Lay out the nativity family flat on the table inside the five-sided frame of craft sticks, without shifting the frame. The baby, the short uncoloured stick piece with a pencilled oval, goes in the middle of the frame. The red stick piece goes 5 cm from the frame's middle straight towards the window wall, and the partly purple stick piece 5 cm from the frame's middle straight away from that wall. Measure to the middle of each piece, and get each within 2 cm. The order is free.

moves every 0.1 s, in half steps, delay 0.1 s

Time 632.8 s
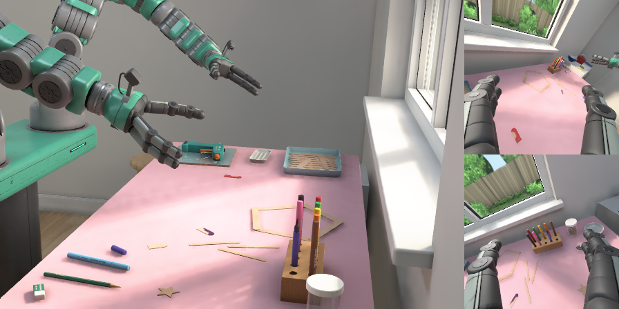C516 R481564511593535489477531408126t500425646i512574647m488574647e363506520 L505566681545526414421465449126t500575645i512426647m488426647e428511764

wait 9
R500500500501500502500
R499500502498498509500t500506500i500494500m500494500
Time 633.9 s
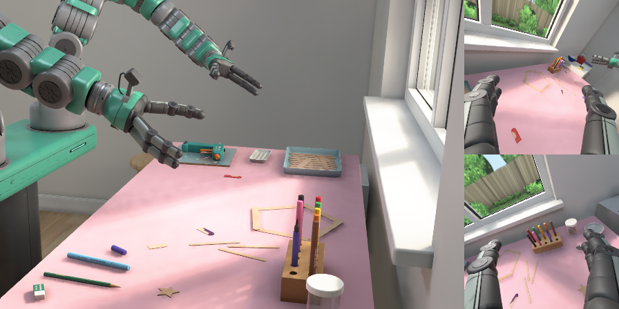C516 R481564511593535489477531408126t500425646i512574647m488574647e363506520 L505566681545526414421465449126t500575645i512426647m488426647e428511764

R499498504495496518500t500512500i500489500m500489500
R498496509493494525500i500489500m500489500
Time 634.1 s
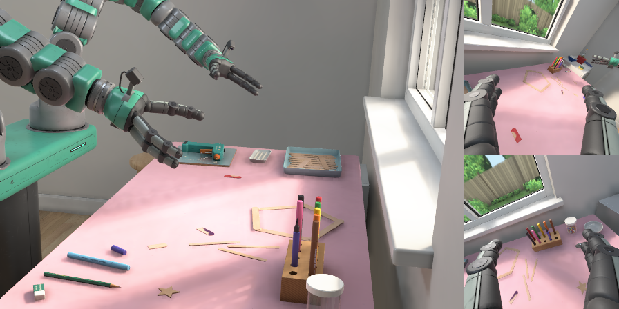C516 R481565512592539490477529407125t500428646i512570647m488570647e363504521 L505566681545526414421465449126t500575645i512426647m488426647e428511764

R494498516492494529500t500510499i500490499m500490499
R492504521493492531500t500507500i500489500m500489500
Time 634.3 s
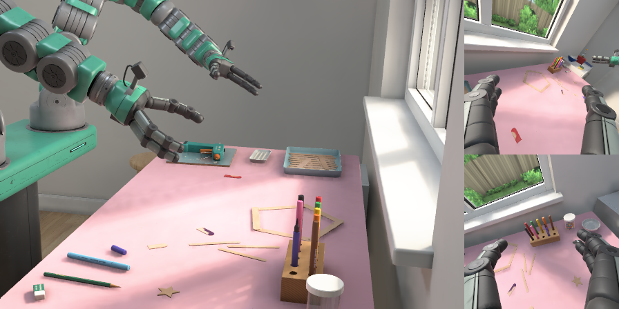C516 R480564513588547490477525406109t500436646i512563647m488563647e365500523 L505566680545526414421465449126t500575645i512426647m488426647e428511764

R492506521493492533500t500506500i500489500m500489500
R490514522493490533500t500505500i500488500m500488500
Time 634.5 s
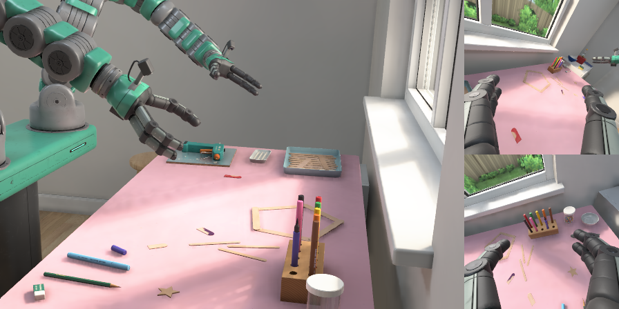C516 R479565515582556492477519405099t500441646i512557647m488557647e367495527 L505566680545526414421465449126t500575645i512426647m488426647e428511764

R489524526493490531500t500506500i500489499m500489499
R488534529492490523500t500507500i500489495m500489495
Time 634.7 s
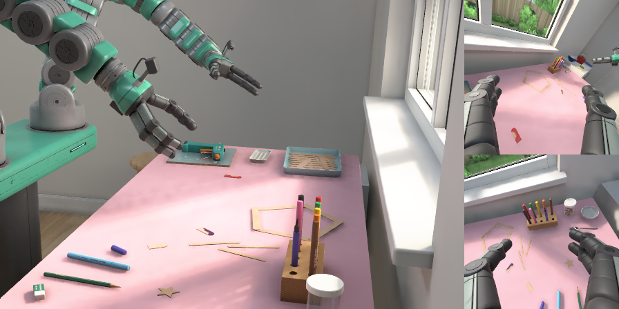C516 R478567518575566493479514403089t500444646i512550647m488550647e370491529 L505566680545526414421465449126t500575645i512426647m488426647e428511764

R487540527492488515500t500508499i500488489m500488489
R487548527494488508500t500509499i500487485m500487485
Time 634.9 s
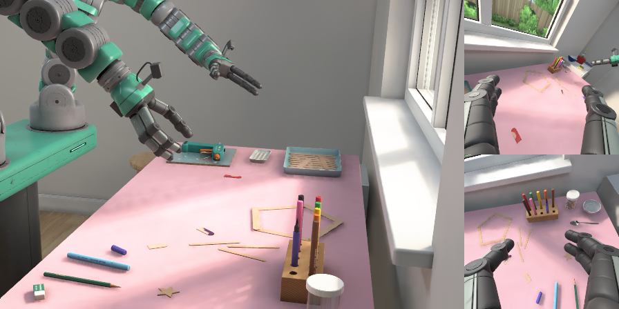C516 R476571521571571494481510402077t500448646i512542644m488542644e373489531 L505566680545526414421465449126t500575645i512426647m488426647e428511764

R487552527493488504500t500509496i500489488m500489488
R486556529493488504500t500509492i500489493m500489493
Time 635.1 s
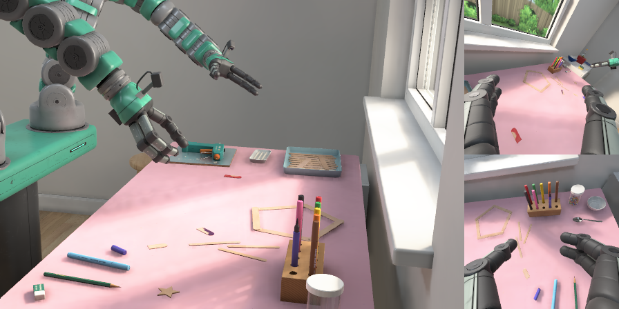C516 R475576523569572495485507401063t500453645i512533635m488533635e375490531 L505566681545526414421465449126t500575645i512426647m488426647e428511764

R488554529495488504500t500509489i500491498m500491498
R485556527496486507500t500512487i500496499m500496499
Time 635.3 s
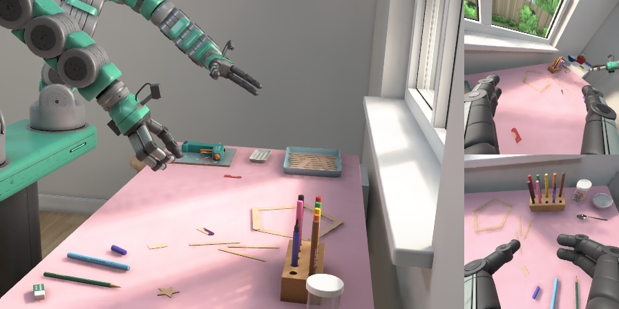C516 R474582527568573496490504401052t500459640i512528631m488528631e377490532 L505566681545526414422465449126t500575645i512426647m488426647e428511764

R487558527498486509500t500511491i500496500m500496500
R487558527499486511500t500509495i500498500m500498500
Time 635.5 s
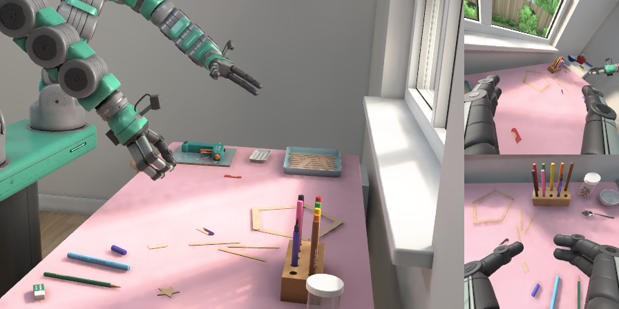C516 R472588529566575498495502400041t500466632i512525630m488525630e379492532 L505566681545526414421465449126t500575645i512426647m488426647e428511764

R487558527497486509500t500506498
R487558527497486509500t500502501i500500501m500500501
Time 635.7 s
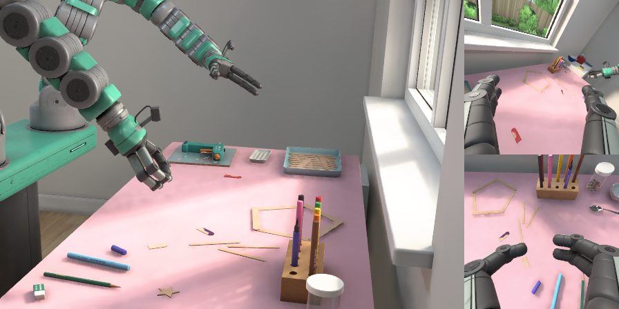C516 R471595532564577501500502400034t500472629i512523630m488523630e382495531 L505566680545526414421465449126t500575645i512426647m488426647e428511764

R487558527497486509500t500503500i500499500m500499500
R487556527497486509500i500499500m500499500
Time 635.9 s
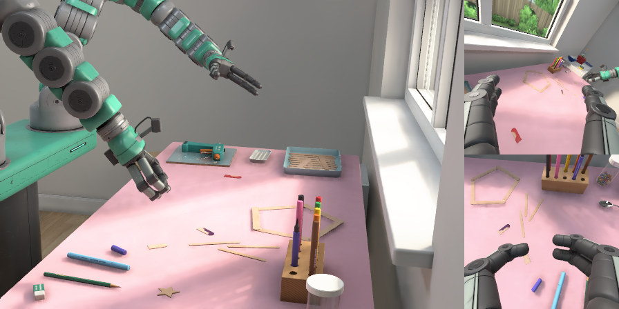C516 R469601535561579504505501400033t500473630i512523631m488523631e385497531 L505566680545526414421465449126t500575645i512426647m488426647e428511764

R487556527495486510500i500500499m500500499
R488558529491488511500
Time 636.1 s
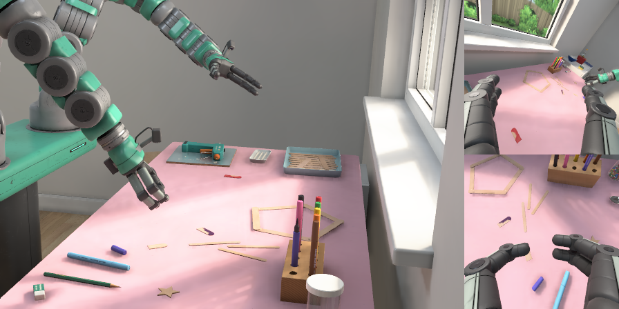C516 R468607538558581505510499401031t500475629i512523631m488523631e389499531 L505566681545526414421465449126t500575645i512426647m488426647e428511764

R486558529488488514500t500501500
R488554529486488517500
